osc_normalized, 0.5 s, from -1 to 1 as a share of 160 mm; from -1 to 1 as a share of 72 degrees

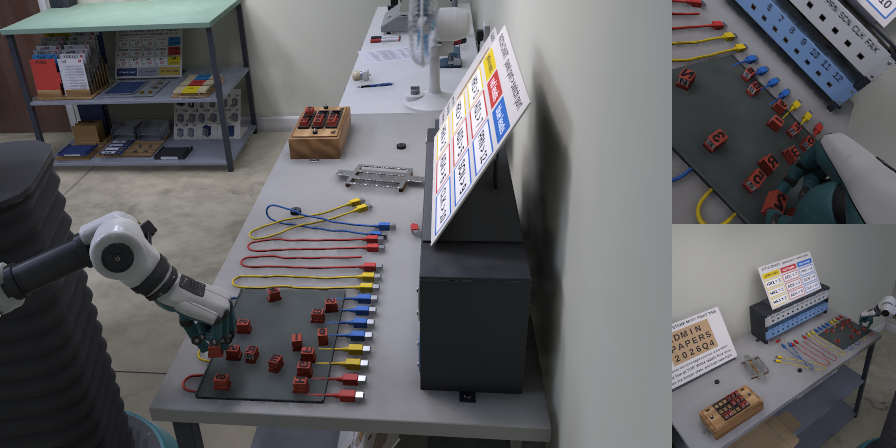R 464 -397 897, 0 0 -100, 100 -6 0, 6, tips 15 32 124, 15 62 125, 7 44 71, -10 40 62, -21 40 56. Base. Camera 583 -1281 1570, 9 87 -48, 99 -13 -7

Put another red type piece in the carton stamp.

[-0.076, 0.125, 0.351, -0.005, 0.002, -0.415, 1.00, 0.000, 0.000, 0.000, 0.000, 0.000, 0.000, 0.001, 0.001, -0.022, 0.001, 0.006, -0.019, -0.005, 0.004, -0.018, 0.000, 0.000, 0.000]
